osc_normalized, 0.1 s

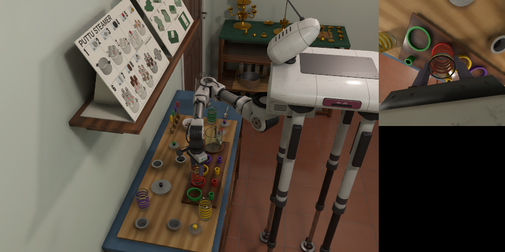R 530 163 908, -1 0 -100, 70 -71 -1, 57. Base. Camera 277 1387 2113, 18 -78 -60, -98 -21 -2

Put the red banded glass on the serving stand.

[-0.003, -0.005, -0.022, 0.000, 0.000, 0.000, 0.06, 0.000, 0.000, 0.000]
